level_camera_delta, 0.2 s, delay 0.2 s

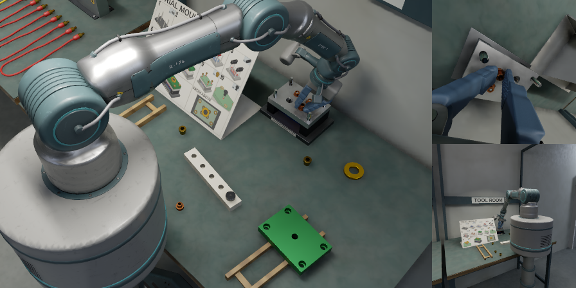R 253 1063 991, -28 94 18, -82 -33 47, 14. Base. Camera 1156, 0 79 62, 100 0 0

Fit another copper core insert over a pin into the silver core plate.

R499495500500500499486 B500500500
